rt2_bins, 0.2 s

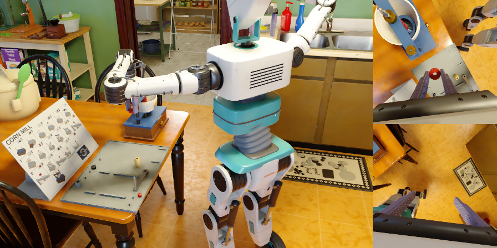R 364 -355 1215, 0 0 -100, 0 -100 0, 128. L 397 392 984, 0 0 -100, -93 -37 0, 37. Base. Camera -1022 916 1732, 76 -43 -49, -51 -86 -3

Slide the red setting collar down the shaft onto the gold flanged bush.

0 128 128 128 128 128 128 0 151 109 151 128 128 142 202 128 128 128
